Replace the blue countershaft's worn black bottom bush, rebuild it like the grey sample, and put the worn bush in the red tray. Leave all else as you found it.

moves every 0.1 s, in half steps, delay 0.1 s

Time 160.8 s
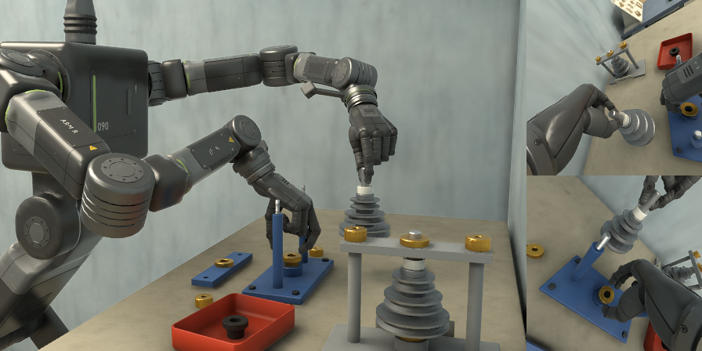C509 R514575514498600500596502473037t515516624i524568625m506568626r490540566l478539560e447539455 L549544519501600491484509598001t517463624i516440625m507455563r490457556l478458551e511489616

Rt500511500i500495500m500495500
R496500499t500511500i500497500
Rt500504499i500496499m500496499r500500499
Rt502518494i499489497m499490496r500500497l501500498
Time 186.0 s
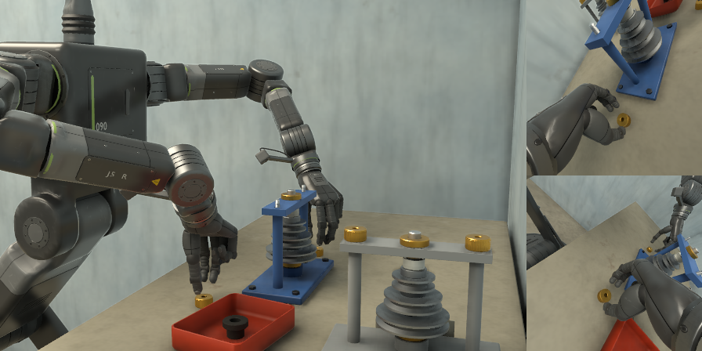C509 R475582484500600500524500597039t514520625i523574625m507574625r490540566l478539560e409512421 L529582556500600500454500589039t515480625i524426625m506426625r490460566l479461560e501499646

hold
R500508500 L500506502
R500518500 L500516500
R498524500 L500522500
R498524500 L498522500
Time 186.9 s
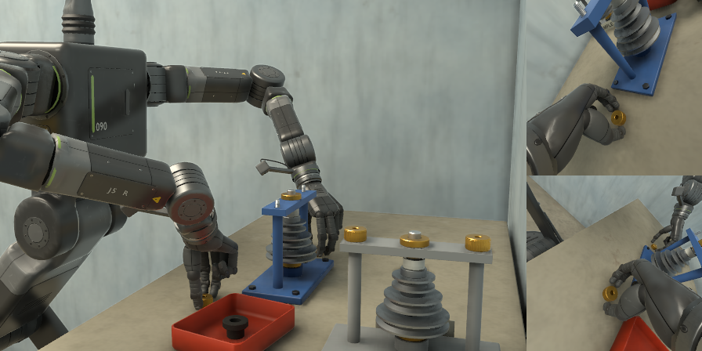C509 R475589484500600500524500597039t514520625i523574625m507574625r490540566l478539560e410515422 L529589556500600500454500589039t515480625i524426625m506426625r490460566l479461560e502502644

L498498500
Rt501504500i500498500m500497500 Lt500496500i500503500m500503500
Rt501506500i500496500m500495500 Lt500494500i500505500m500505500
R500498500m500495500 Lt500494500i500505500m500505500
Rt500505500i500496500m500495500 Lt500495500i500505500m500505500
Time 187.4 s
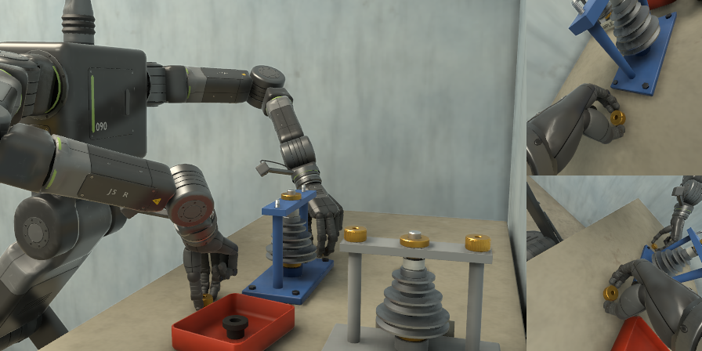C509 R475589484500600500524500597032t515524625i523571625m507570625r490540566l478539560e410515422 L529589556500600500454500589031t515476625i524430626m506430626r490460566l479461560e502503644

Ri500496500m500496500 Lt500495499i500503499m500503499r500500499l500500499
Ri500496500 Lt501480494i499510497m500509496r500500498l500499498
Rt500507498i500498500m500497499 Lt503470488i498515495m500514494r500500497l501500497
Rt502522493i499492498m499490496r500500498l501500498 Lt503470488i498515495m500514494r500500497l501499497
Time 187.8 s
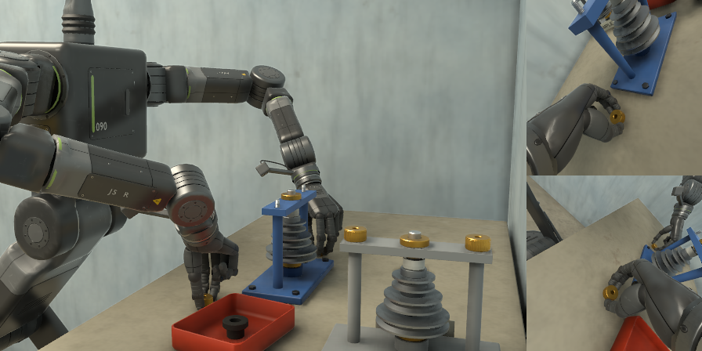C509 R475589484500600500524500597025t515526625i523567625m507566625r490540566l478539560e411515422 L529589556500600500454500589022t515470624i524433625m506433624r490460565l478461558e502503644

Rt504534486i498486495m499484493r500500497 Li497516495m499515494r500500497
R498498502t503529489m499486494r500500497l501501497 Lr500500497l501500498
Rt502526490i498486496m500485494r500500497 Lt503475490i498515496m499513495r500500497l500500498
Rt502524492i499487497m500486495r500500497l501500498 Lt502478492i499512497m500510496r500500497l500500498
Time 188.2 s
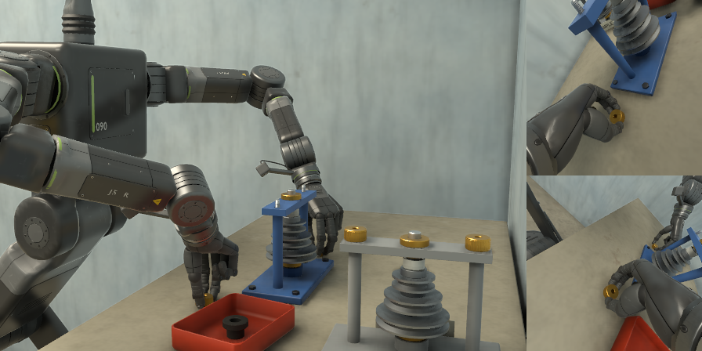C509 R475589484500600500524500597021t516530624i523567625m506566625r490540563l479540557e411515422 L529589556500600500454500589021t515470624i523434625m505434624r490460561l479460555e502503644

Rt501521493i499490497m500489496r500500497l500500498 Lt502482494i499510497m501509497r500500497l500500498
Rt501517495i499492498m499491497r500500497l500500498 Lt501485496i498509498m501507498r500499497l500499498
Rt500512497i499495499m500494498l500500498 Lt501488496i498507498m500506498l500499498
Rt500509498i499497499m500495498r500501497l500501498 Lt501490497i499506498m500505498
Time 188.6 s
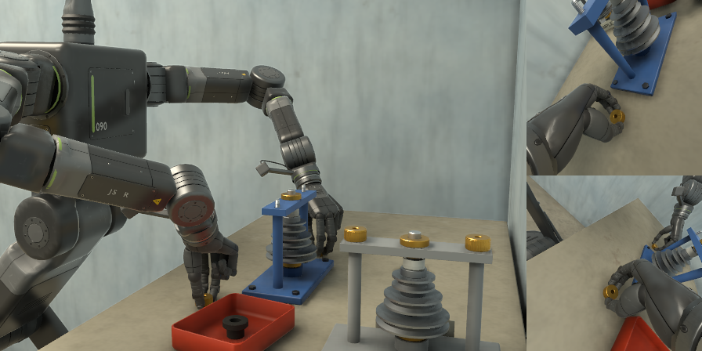C509 R475589484500600500524500597022t515529624i524567625m506565625r490540559l479540554e411515422 L529589556500600500454500589022t515471624i524434625m506434625r491459557l479459552e502503644

R498494500t500506499i499498500m500497499l500501498 L498494502t500492498i499505499m500504499r499499499l500499499
R498488500t500505499i500499500 L498486502t501490498i499506499m500505499
R498472502500498500500t500505499m500497499r500502500e500484498 L500470502t501483495i499509498m500508497r499498500
R498452502498496500500t500504499m500498499r500501501l500500501e501474496 L500448500500498500500t502482494r500498499
